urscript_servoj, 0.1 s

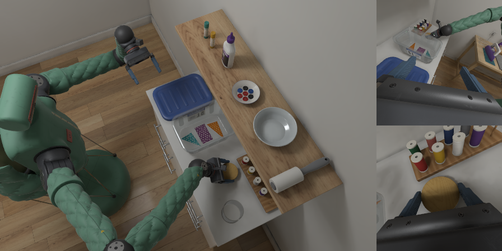R joints -31 122 15 116 49 -41 -92, 799 -520 27, 72 -19 -67, -26 -97 0, 88. L joints 63 21 -24 123 -92 87 11, 614 -22 300, 14 -88 -46, -97 -21 10, 110. Torso joints 521. Camera 486 -800 1402, 16 39 -91, 91 -42 -2
servoj([-0.5478, 2.1282, 0.2608, 2.0186, 0.8630, -0.7222, -1.6043]) # right
rq_move(50) # right
servoj([1.1057, 0.3601, -0.4262, 2.1538, -1.6126, 1.5125, 0.1963]) # left
rq_move(0) # left
set_torso([0.521])

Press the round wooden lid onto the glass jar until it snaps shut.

servoj([-0.5478, 2.1277, 0.2603, 2.0200, 0.8540, -0.7249, -1.6025]) # right
rq_move(120) # right
